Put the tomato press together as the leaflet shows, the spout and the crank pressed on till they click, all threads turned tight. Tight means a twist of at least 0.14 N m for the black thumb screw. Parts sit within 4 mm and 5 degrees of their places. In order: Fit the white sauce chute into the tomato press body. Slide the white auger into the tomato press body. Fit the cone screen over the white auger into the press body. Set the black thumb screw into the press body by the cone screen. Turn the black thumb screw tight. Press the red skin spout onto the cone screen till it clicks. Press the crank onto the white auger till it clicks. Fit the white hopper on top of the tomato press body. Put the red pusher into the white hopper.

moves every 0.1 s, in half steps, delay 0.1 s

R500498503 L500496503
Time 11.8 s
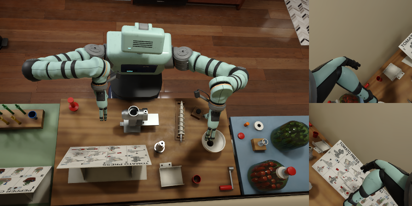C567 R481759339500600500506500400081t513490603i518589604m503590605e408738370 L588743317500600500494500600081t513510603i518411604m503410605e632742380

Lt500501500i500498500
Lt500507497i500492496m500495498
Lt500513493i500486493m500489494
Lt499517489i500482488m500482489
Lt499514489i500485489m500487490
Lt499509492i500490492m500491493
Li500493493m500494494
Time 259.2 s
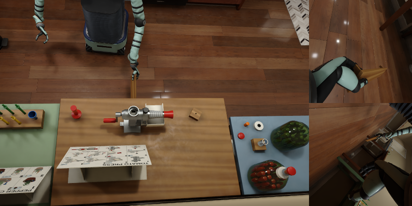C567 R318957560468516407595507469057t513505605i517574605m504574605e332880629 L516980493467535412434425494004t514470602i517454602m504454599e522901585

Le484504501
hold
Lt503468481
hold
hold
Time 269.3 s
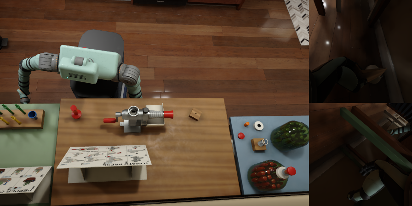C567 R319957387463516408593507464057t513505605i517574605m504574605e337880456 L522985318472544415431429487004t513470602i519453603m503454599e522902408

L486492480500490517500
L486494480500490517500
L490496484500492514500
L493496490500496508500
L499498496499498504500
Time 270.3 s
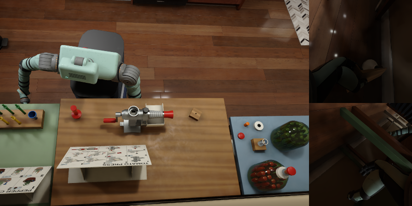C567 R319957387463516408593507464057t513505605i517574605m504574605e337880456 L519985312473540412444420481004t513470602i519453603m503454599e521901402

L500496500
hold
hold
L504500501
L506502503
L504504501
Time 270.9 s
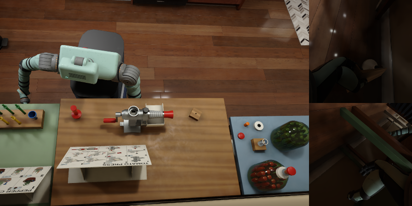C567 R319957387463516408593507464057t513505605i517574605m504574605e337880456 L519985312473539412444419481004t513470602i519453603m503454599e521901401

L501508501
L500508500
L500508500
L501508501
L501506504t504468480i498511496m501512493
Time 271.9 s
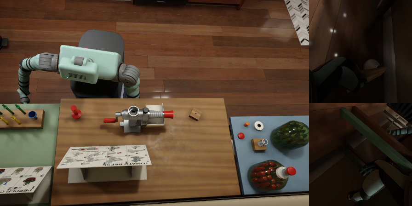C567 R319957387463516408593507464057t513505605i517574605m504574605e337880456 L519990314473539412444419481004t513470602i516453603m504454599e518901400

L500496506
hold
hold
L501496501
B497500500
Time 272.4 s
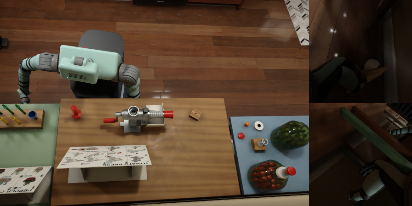C567 R319957387463516408593507464057t513505605i517574605m504574605e337880456 L519990315473539412444419481004t513470602i516453603m504454599e518901400

B491499500
B485498500
B479497500
B473496500
B467495500
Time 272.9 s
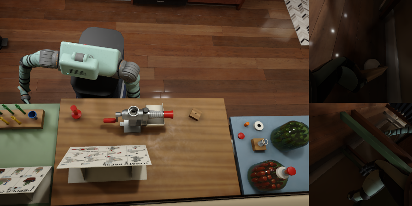C567 R319957395463516408593507464057t513505605i517574605m504574605e337880462 L519990323473539412444419481004t513470602i516453603m504454599e518902407

L500494503 B462494500
B457494500
B452494499
B448493499
B444492500
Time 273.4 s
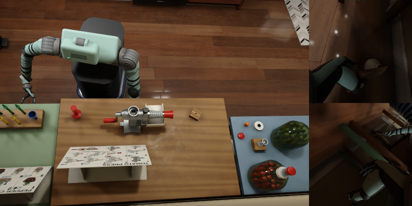C567 R317957422463516408593507464057t513505605i517574605m504574605e335880491 L517990350473539412444419481004t513470602i516453603m504454599e516902435

B440491500
B437491500
B434491500
Lt503468480i500512495 B432490500
B431490499
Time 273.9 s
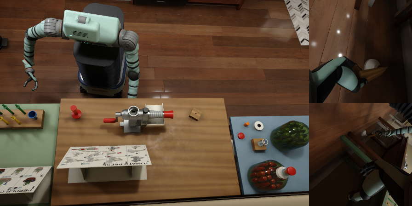C567 R316957454463516408593507464057t513505605i517574605m504574605e334880519 L516990382473539412444419481004t513470602i516453603m504454599e515902463

B430490499
B429490500
B429490500
B430490500
B430490500
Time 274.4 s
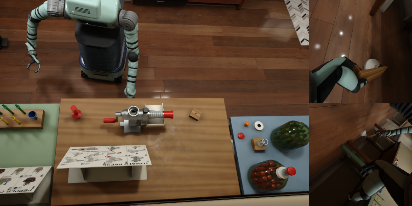C567 R313957494463516408593507464057t513505605i517574605m504574605e332880558 L513990421473539412444419481004t513470602i516453602m504454599e513902502

B432491499
B435491499
B437491500
B440491500
B443492500
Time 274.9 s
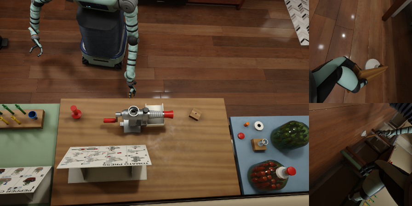C567 R312957531463516409593507464057t513505605i517574605m504574605e330880596 L511990458473539412444419481004t513470602i516453602m504454599e511901540

B448493500
B452493500
B457494499
B462495499
B467495500
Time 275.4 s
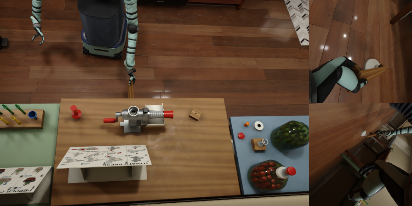C567 R310957559463516409593507463057t513505605i517574605m504574605e328880625 L510989485473539412444419482004t512470602i516453602m504454599e509901568

B473496500
B479497500
B485498500
B491499500
hold
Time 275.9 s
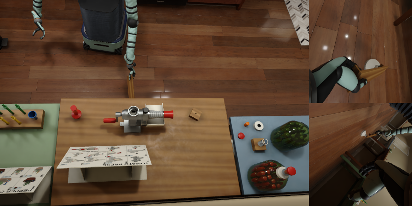C567 R310957571463516409593507463057t513505605i517574605m504574605e328880639 L509990498473539412444419482004t512470602i516453602m504454599e509901582

hold
Lt502468480
L501494496
L502490490
L502484490
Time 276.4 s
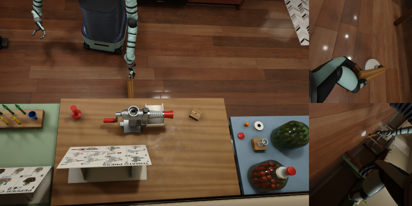C567 R310957571463516409593507463057t513505605i517574605m504574605e328880640 L509989497472539412444419481004t511470602i516453602m504454598e509901583

L501478496
L501472499
L500470497
L500474497
L501478499
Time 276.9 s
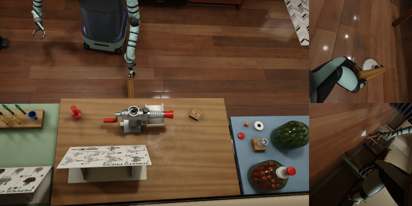C567 R310957571463516409593507463057t513505605i517574605m504574605e328880640 L509984496473539412444419481004t511470602i516453602m504454598e513901586

L500484500
L500490500
hold
hold
L516492499497500497500
L533486496496500493500
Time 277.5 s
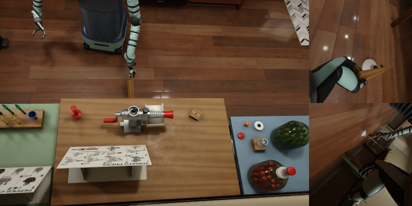C567 R310957571463516409593507463057t513505605i517574605m504574605e328880640 L510982495473539412444419482004t511470602i516453602m504454598e515901587

L555478494495500486500
L574470493492500480500
L585464490492502477500
L594456491492502474500
L595452492491502473500
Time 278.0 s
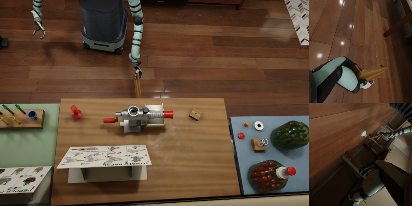C567 R310957571463516409593507463057t513505605i517574605m504574605e328880640 L526976493477539411433428486004t511470602i516453602m504454598e521900589

L592448492491502473500
L591446493492500472500
L589442495492500472500
L585438496492502472500
L584436497491504470500t504468480i501513495m500512494
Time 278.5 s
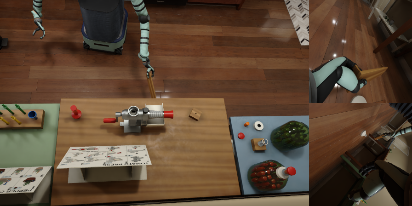C567 R310957571463516409593507463057t513505605i517574605m504574605e328880640 L552962491486537408416447491004t511470602i516453602m504454598e532896591

L581432497491504470500
L581430500494502470500
L576426502492502469500i500511495
L572422503494504467500i499510496
L569418503494504467500
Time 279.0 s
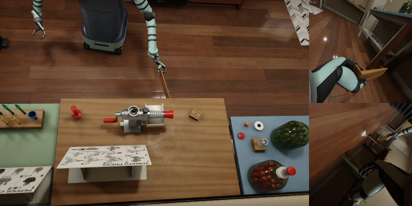C567 R310957571463516409593507463057t513505605i517574605m504574605e328880640 L577942491494535406403476498004t511470602i519454602m504454598e544890596

L566416503495504466500t505467480i499508497
L561412503494506465500i499510496e524482510
L555412505494506465500e520484512
L549412505495506466500e522480512
L544412505496506465500e524476510
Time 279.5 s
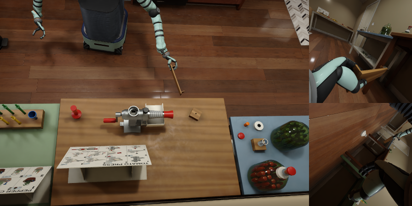C567 R310957571463516409593507463057t513505605i517574605m504574605e328880640 L592922491499532405400506503004t511470602i517454602m504454598e550884599

L537414506496506465500e524476510
L532412505498506466500e522476509
L525414503498506466500
L520414503498508466500
L513418502498510466500
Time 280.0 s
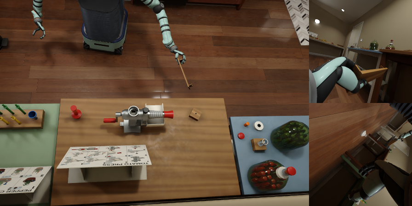C567 R310957571463516409593507463057t513505605i517574605m504574605e328880639 L603896492504531405409541510004t511470602i517454602m504454598e559875604

L508420503498510466500
L501420501499510467500
L496424501501510466500
L492426500501510466500
L486430497499510467500
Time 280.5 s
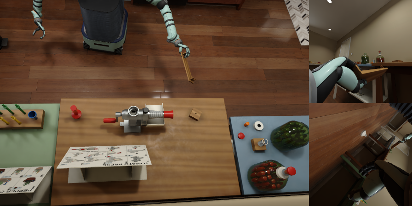C567 R310957571463516409593507463057t513505605i517574605m504574605e328880640 L605877492504531405426565518004t511470602i517454602m504454598e564868606

L480434497499512467500
L476438495502512468500t506467480i500511496m500511495
L470440495502514468500
L468446495502514468500
L463450494502514468500t506467479i500510496m498514492
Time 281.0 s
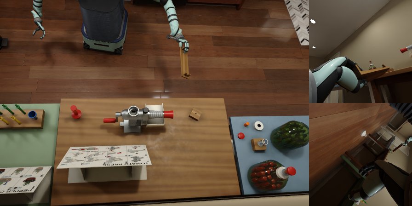C567 R310957571463516409593507463057t513505605i517574605m504574605e328880640 L598859490503532405456585527004t511471602i517454602m507453599e570856608

L459454492502516468500
L453458492503516469500
L452464493503516472500i499509496m500511494
L455470493502516473500t508466479i499509497m501510495
L459476495502514476500
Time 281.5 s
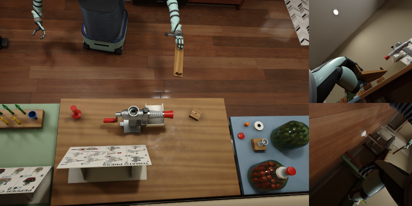C567 R310957571463516409593507463057t513505605i517574605m504574605e328880640 L586849488499535406487593535004t510471602i517454602m503454599e573844608

L470484498502510484500
L483488500500506492500i500509496m497514491
L492492500
L494494500
L496494501500502500500t509466479i499507497m499513493
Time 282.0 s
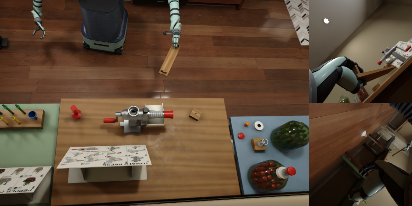C567 R310957571463516409593507463057t513505605i517574605m504574605e328880640 L581847487497537407500593537004t510471602i518455602m505453599e574840607

L497494503500502497500
L497494503t510466479i499507498m500512494
L497496503
L496496501i500509497m501511495
L496494501499502499500m502509496
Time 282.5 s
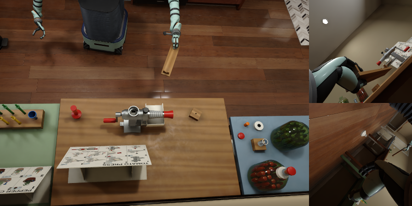C567 R310957571463516409593507463057t513505605i517574605m504574605e328880640 L580847487497537407501593537004t511471602i517454602m502453600e574840607

L496494501
Lt507467479m500513493
L497496503501500499500i498509497m501511494
L496494504500500497500
L497494503
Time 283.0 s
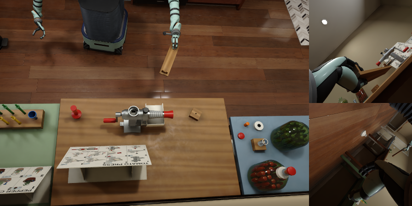C567 R310957571463516409593507463057t513505605i517574605m504574605e328880640 L579846487496538408503593538004t513470602i518453603m501453600e574839607

Li499511496m503509496
hold
Lt505467479i500512495m502510495
Lm501511493
hold
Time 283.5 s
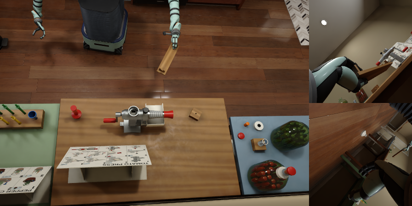C567 R310957571463516409593507463057t513505605i517574605m504574605e328880640 L579846487497537407503593537004t514470602i518453603m502454600e574839607

L499496504i499510496m503509495
L497496506
Lm502511494
Lm501512492
hold
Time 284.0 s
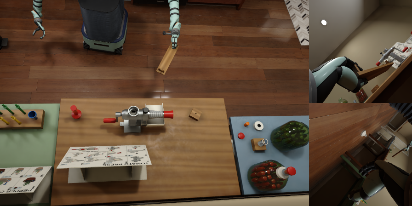C567 R310957571463516409593507463057t513505605i517574605m504574605e328880640 L578846487497537407503593537004t514470602i518453603m504453600e574840607

hold
Lt504467480m502510495 B502500500
B509499502
B519498504
B529498506
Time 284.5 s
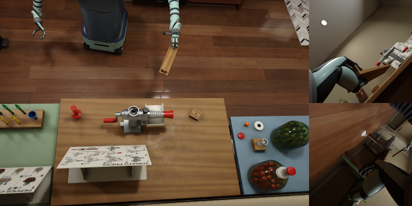C567 R310957570463516408593507464057t513505605i517574605m504574605e328880638 L579846486497537407503593537004t514470602i517454602m501454600e574840606

B538497508
B546496510
B553496512
B558496513
Lt503467480m503511494 B563495514
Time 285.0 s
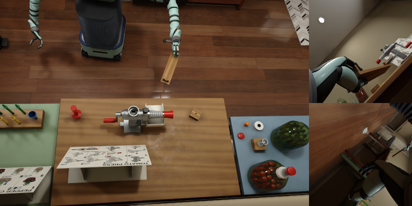C567 R309957543466516407594507467057t513505605i517574605m504574605e324880612 L580846468500537407502593537004t513470602i517454602m501454600e571840588

B565495514
B566495514
Lm500513491 B566495514
B564495514
L500494503 B561495513
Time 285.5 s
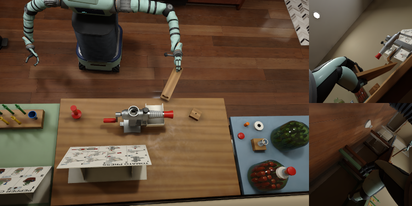C567 R309957500471516406596507472057t513505605i517574605m504574605e321880570 L584846440505538407500593538004t512470602i518454602m505453600e569840560

B555495512
B549496511
B542497509
B533498507
B524498505
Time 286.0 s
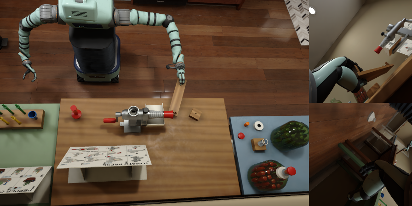C567 R311957465475516404597507476057t513505605i517574605m504574605e320880536 L589846418509538408498593538004t512470602i518454602m503453599e568840537

B514499503
hold
hold
hold
hold
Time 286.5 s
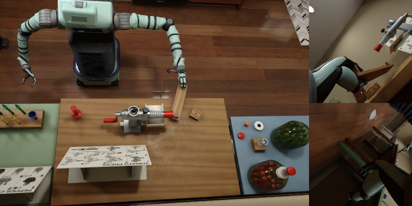C567 R312957458476516404597507477057t513505605i517574605m504574605e320880528 L590846413510537408498593537004t512470602i518454602m503453599e568840531

hold
hold
hold
hold
hold
L500502486496494501500
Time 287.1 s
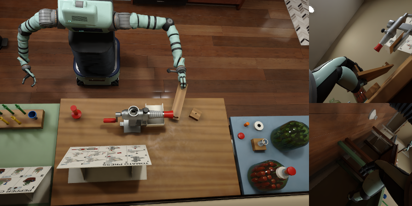C567 R312957457476516404597507477057t513505605i517574605m504574605e320880527 L590846413510537408498593537004t512470602i518454602m503453599e568840531

L501508472494486503500
L499516467493484504500
L499520470493484504500
L498522477494486503500
L496520487496490501500
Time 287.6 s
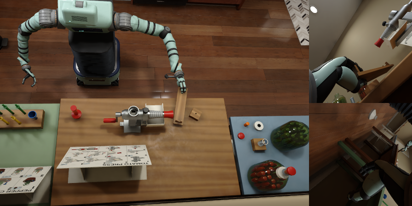C567 R312957457476516404597507477057t513505605i517574605m504574605e320880527 L591850406520534408491594533004t512470602i518454602m503453599e564858524

L497514494497494503500
L499508501499498501500
L500504503
L500502503
hold
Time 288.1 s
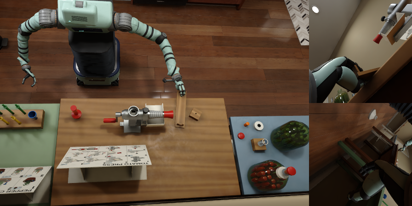C567 R312957457476516404597507477057t513505605i517574605m504574605e320880528 L591855403524532408489595531004t512470602i518454602m503453599e560866521

hold
hold
L499496501t502482492i500505498m501507496
Lt501500500i500501500m500501500
Lt500501500i500499500m500499500
Lt500501500i500498500m499498500
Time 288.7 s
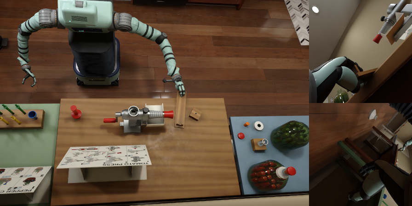C567 R312957457476516404597507477057t513505605i517574605m504574605e320880527 L591856403524532408489595531006t512472602i518454602m504453599e560866521

Lt500501499i500497500m500497500
Lt500502500i500496501m500496501
Lt500511501i500488502m500488503
Lt501519502i500482503m500481505
Lt501521502i500478502m500477505
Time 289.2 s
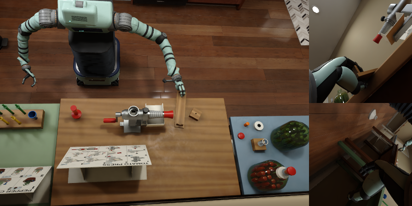C567 R312957457476516404597507477057t513505605i517574605m504574605e320880527 L591856403524532408489595530021t512479603i518445604m503445601e560866521

Lt501519501i500478501m500477503
Lt500514500i500484500m500484501
Lt500508500m500492500
hold
hold
